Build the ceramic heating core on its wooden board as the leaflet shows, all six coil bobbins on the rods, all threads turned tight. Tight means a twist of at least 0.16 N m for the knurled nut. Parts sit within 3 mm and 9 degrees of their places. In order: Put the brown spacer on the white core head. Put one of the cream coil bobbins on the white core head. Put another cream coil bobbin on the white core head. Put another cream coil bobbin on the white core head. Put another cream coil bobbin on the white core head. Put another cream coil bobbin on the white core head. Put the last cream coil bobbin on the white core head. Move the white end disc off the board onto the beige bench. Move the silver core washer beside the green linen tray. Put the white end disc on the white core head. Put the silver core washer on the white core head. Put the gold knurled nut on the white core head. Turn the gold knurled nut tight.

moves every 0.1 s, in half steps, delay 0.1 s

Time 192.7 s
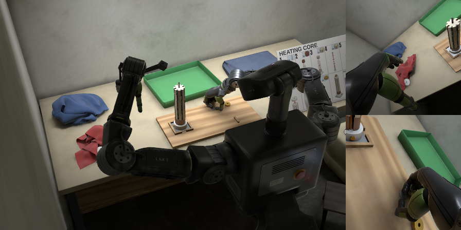C538 R534791629500600500417500555005t517528606i519553607m506543573r490540565l479539559e628733597 L456713544500600500537500407096t515512623i521394624m504394625r487393622l472396602e451696452

Rt500504501m500500501r500500501l500500501
Rt500505500i500499500
Rt500505500
Rt500505500
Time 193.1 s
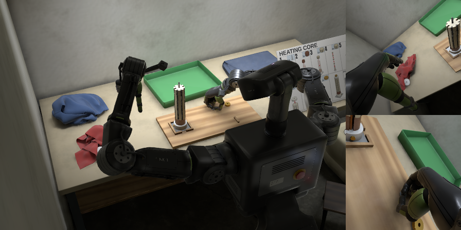C538 R534791629500600500417500555000t517533607i519552608m507544574r490540566l479539560e628733597 L456713544500600500537500407096t515512623i521394624m504394625r487393622l472396602e451696452

Rt500505500
Rt500505500
Rt500505500
Rt500505499
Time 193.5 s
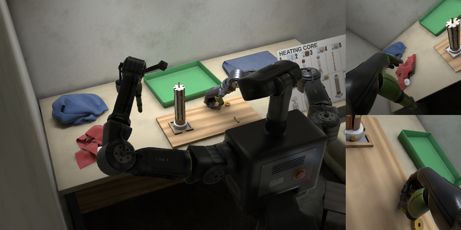C538 R534791629500600500417500555000t517539607i519551608m507543574r490540566l479539560e628733597 L456713544500600500537500407096t515512623i521394624m504394625r487393622l472396602e451696452

R503492500t500502500i500501500
R503480500t500495500i499508500
R503466500t500488499i498515499
R501462498t500484499i498516499
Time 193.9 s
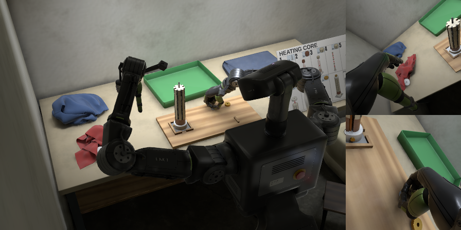C538 R534788629500600500417500555000t517538607i519556608m507543574r490540566l479539560e628732597 L456713544500600500537500407096t515512623i521394624m504394625r487393622l472396602e451696452

R502462497t500489499
R504466498t500493501e500478500
R503474500t500497500
R502486501
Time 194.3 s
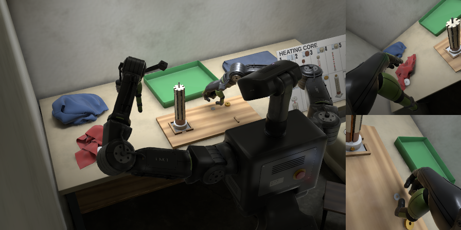C538 R534781629500600500417500555017t517525607i517570608m507543574r490540566l479539560e628728597 L456713544500600500537500407096t515512623i521394624m504394625r487393622l472396602e451695452

hold
hold
hold
R504516498
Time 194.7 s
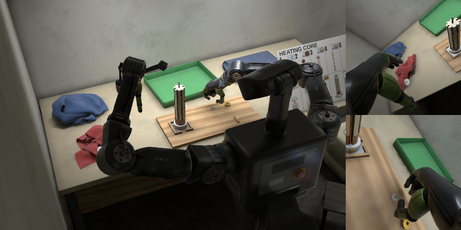C538 R534780630500600500417500555018t517524606i517570608m507543574r490540566l479539560e628728597 L456713544500600500537500407096t515512623i521394624m504394625r487393622l472396602e451695452

R504532498
R503542500
R503538500
R501530498
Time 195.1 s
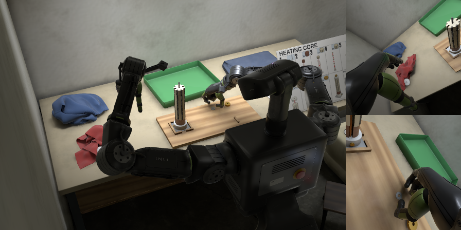C538 R534789629500600500417500555018t517524606i517570608m507543574r490540566l479539560e628732597 L456713544500600500537500407096t515512623i521394624m504394625r487393622l472396602e451695452

R501518498
hold
hold
hold
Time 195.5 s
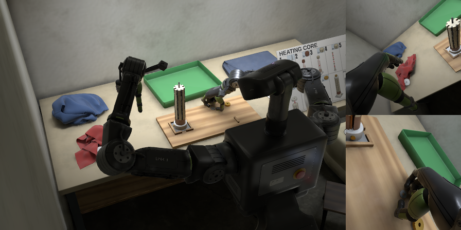C538 R534791629500600500417500555018t517524606i517570608m507543574r490540566l479539560e628734597 L456713543500600500537500407096t515512623i521394624m504394625r487393622l472396602e451695452

Rt500505500i500495500
hold
hold
Ri500495500
Rt500501500i500495500
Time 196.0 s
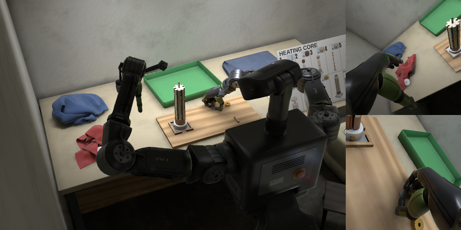C538 R534791629500600500417500555011t517528606i517565608m507543574r490540566l479539560e628734597 L456713544500600500537500407096t515512623i521394624m504394625r487393622l472396602e451695452

Rt500497500i501495500
Ri501495500
Ri501495500
Ri501495500
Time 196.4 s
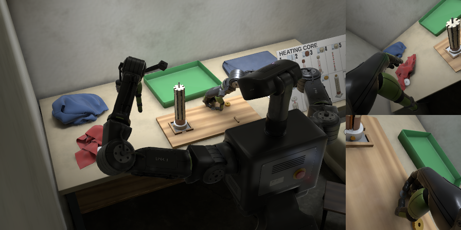C538 R534791629500600500417500555010t517526606i519558608m507543574r490540566l479539560e628733597 L456713544500600500537500407096t515512623i521394624m504394625r487393622l472396602e451695452

Rt500499500i500495500
Ri500495500
Rt500501500i500499500
Rt500504499i500498498m500500499r500500499l500500499
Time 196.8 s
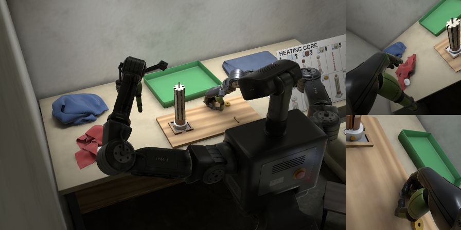C538 R534791629500600500417500555008t517525606i519553608m507543574r490540566l479539560e628733597 L456713544500600500537500407096t515512623i521394624m504394625r487393622l472396602e451695452

Rt500504500i500498499m499500500r500500501l501500500
Rt500505500r500500501l501500500
Rt500504501i500498501m500500501r500500501l500500501
Rt500505500
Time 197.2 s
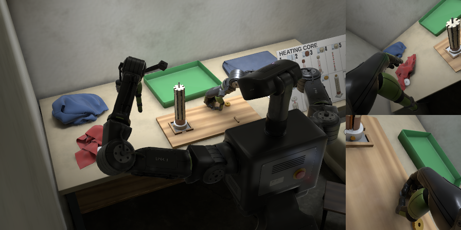C538 R534791629500600500417500555002t517531606i519552608m506543574r490540566l479539560e628733597 L456713544500600500537500407096t515512623i521394624m504394625r487393622l472396602e451695452

Rt500505500
Rt500505500
Rt500505500
Rt500505500
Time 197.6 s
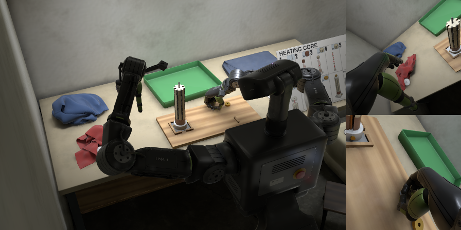C538 R534791629500600500417500555000t517537607i519551608m507543574r490540566l479539560e628733597 L456713544500600500537500407096t515512623i521394624m504394625r487393622l472396602e451695452

Rt500505500
Rt500505500
Rt500501499i500498499r500500499l500500499
Rt501502498i501497498m500500497r500500497l500500497
R503492500t501500498i501499498m500500498r500500498l500500498
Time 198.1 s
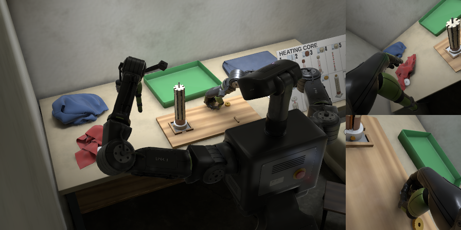C538 R534791629500600500417500555000t517540607i519552609m507543574r490540566l479539560e628733597 L456713544500600500537500407096t515512623i521394624m504394625r487393622l472396602e451695452

R503480500t500494500i499507500m500500499
R503468500t500487501i498516500m500500502r500500501l501500501
R501462498t499485501i498517500r500500502
R502462497t499490500i498512500l500500502e500476500 Le502500501
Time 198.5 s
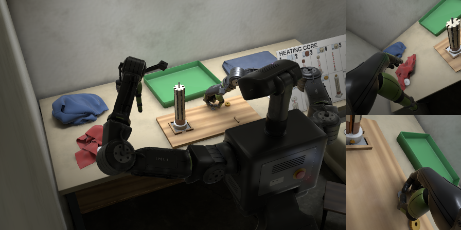C538 R534787629500600500417500555001t517535607i519558608m507543573r490540564l478539558e628732597 L456713544500600500537500407096t515512623i521394624m504394625r487393622l472396602e451695452

R503464500t500495500l500500501
R503474500t500498499
Ri500501500
R503496500
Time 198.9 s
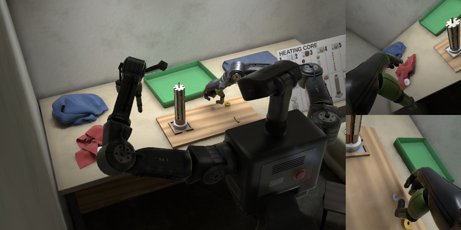C538 R534781629500600500417500555017t517524607i517570608m507543574r490540566l479539560e628728597 L456713543500600500537500407096t515512623i521394624m504394625r487393622l472396602e451695452

hold
hold
R503516500
R503532500
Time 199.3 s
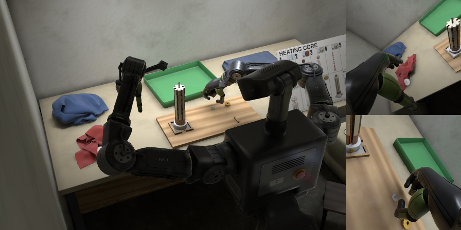C538 R534781629500600500417500555018t517524606i517570608m507543574r490540566l479539560e628728597 L456713543500600500537500407096t515512623i521394624m504394625r487393622l472396602e451695452

R503540500
R501536498
R504530498
R503518500
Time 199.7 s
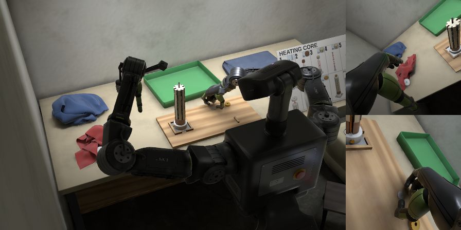C538 R534790629500600500417500555018t517524606i517570608m507543574r490540566l479539560e628733597 L456713544500600500537500407096t515512623i521394624m504394625r487393622l472396602e451695452

hold
R501500498
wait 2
Rt501505501i501495500
hold
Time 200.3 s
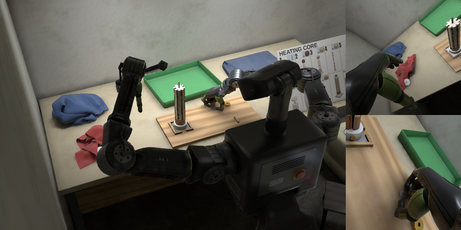C538 R534791629500600500417500555018t517524606i517570608m507543574r490540566l479539560e628733597 L456713543500600500537500407096t515512623i521394624m504394625r487393622l472396602e451695452

Rt500504500i500495500
Rt500502500i500495500
Ri501495500
Rt500502500i501495500
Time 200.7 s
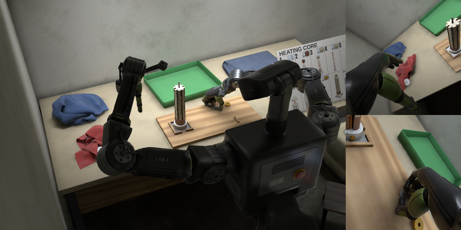C538 R534791629500600500417500555010t517529607i518564608m507543574r490540566l479539560e628733597 L456713544500600500537500407096t515512623i521394624m504394625r487393622l472396602e451695452

Rt500503500i501495500
Rt500504500i500495500
Rt500504500i500495500
Rt500504500i500495500
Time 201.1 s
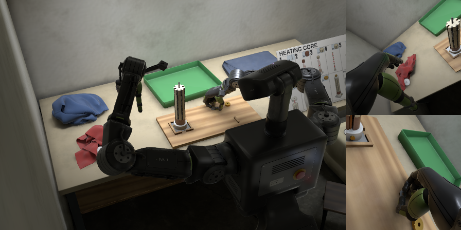C538 R534791630500600500417500555003t517532607i519557608m507543574r490540566l479539560e628733597 L456713544500600500537500407096t515512623i521394624m504394625r487393622l472396602e451695452

Ri501495500
Rt500503500i501495500
Rt500503499
Rt500504499
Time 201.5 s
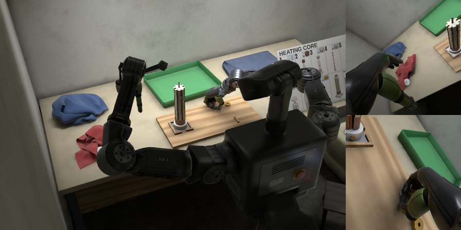C538 R534791629500600500417500555000t518536607i519552608m507543574r490540566l479539560e628733597 L456713544500600500537500407096t515512623i521394624m504394625r487393622l472396602e451695452

hold
Rt500504500
Rt500504500i500500499
Rt500505500
Rt500501499i500497498m500500499r500500499l500500499
R503496500m500500498r500500498
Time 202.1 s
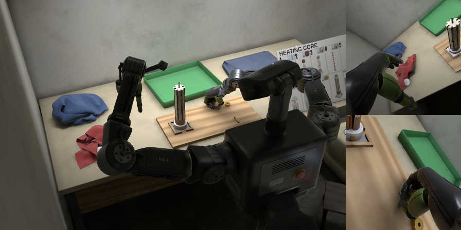C538 R534791629500600500417500555000t517541607i519552608m507543574r490540566l479539559e628733597 L456713544500600500537500407096t515512623i521394624m504394625r487393622l472396602e451695452

R503486500t501496500i500502499
R503472500t500491499i498512500m499500500r499500500
R502464497t499488499i498516500m499500502r500500501l500500501
R502462497t499489499i498516500
